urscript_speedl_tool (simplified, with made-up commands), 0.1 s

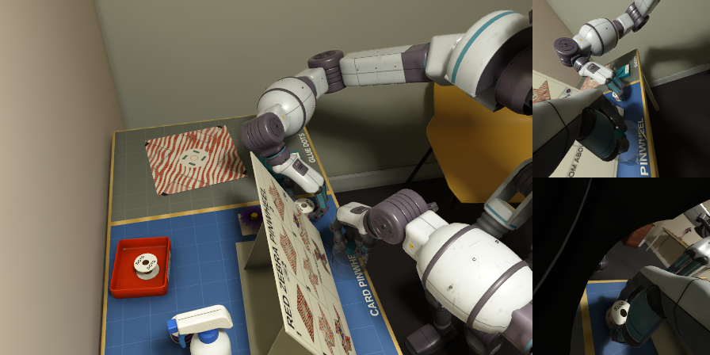R 99 955 921, 0 100 1, 87 1 -50, 44, tips 22 26 153, 30 90 155, 6 89 154. L 200 898 733, 0 100 0, 56 0 -83, 12, tips 22 -43 153, 30 -75 154, 6 -75 154. Base. Camera 986, 0 68 74, 100 1 0

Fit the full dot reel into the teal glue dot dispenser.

right: speedl(in_tool([0.000, 0.000, -0.012, 0.00, 0.00, 0.00]), a=5)
right: rq_move(195)
right: set_thumb([0.008, 0.017, -0.003])
right: set_index([0.001, -0.011, -0.007])
right: set_middle([0.003, -0.010, 0.000])
left: speedl(in_tool([0.000, 0.000, 0.000, 0.00, 0.00, 0.00]), a=5)
left: rq_move(255)
left: set_thumb([0.000, 0.000, 0.000])
left: set_index([0.000, 0.000, 0.000])
left: set_middle([0.000, 0.000, 0.000])
set_base([0.000, 0.000, 0.00])
